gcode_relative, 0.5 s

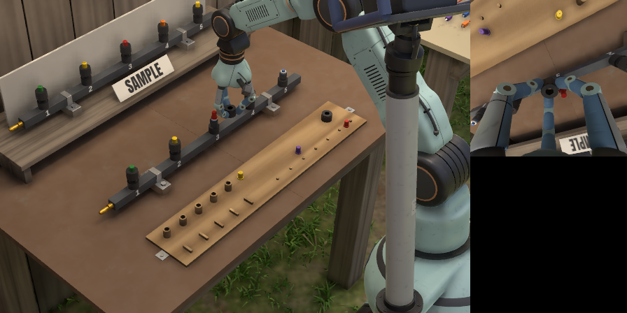R 524 -16 931, 0 1 -100, 82 58 0, 23, tips 0 -18 145, 18 10 145, -17 10 146. Base. Camera -495 1148 2109, 49 -57 -65, -75 -66 2

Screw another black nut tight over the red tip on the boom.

G91 G1 X35.6 Y13.8 Z14.3 A-0.1 B0.0 C10.9 S8.8
